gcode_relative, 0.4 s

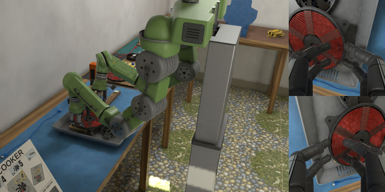R 489 -150 79, 3 30 -95, 1 95 30, 24, tips 18 -20 146, 18 19 146, -18 19 146, -18 -20 146. L 491 5 80, 2 -28 -96, 2 96 -28, 24, tips 19 21 147, 18 -19 146, -18 -19 146, -18 20 146. Base. Camera -193 1188 925, 27 -85 -46, -94 -33 6

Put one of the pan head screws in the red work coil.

T1 G91 G1 X-0.1 Y-5.6 Z28.2 A0.0 B0.0 C0.0 S29.7
T1 M100 (index) 0.0 1.0 -0.2
T2 G91 G1 X0.2 Y5.6 Z28.4 A0.0 B0.0 C0.0 S29.6
